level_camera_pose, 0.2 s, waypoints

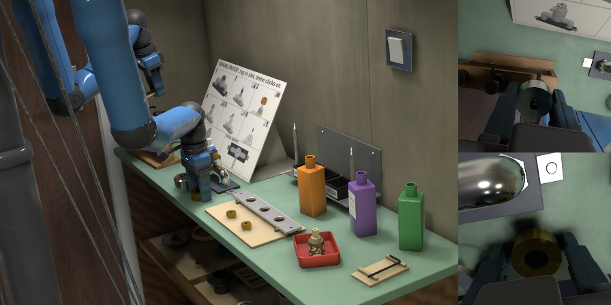R -161 787 1802, 0 100 0, 47 0 -88, 65. L -276 564 2097, 16 97 19, 47 10 -88, 38. Base. Camera 801, -4 35 94, 99 10 0
R460697701500600500547500412065 L431641774516597519547510412038 B500500500

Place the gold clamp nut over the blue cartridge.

R460697700500600500547500412025 L431641774516597519547510412028
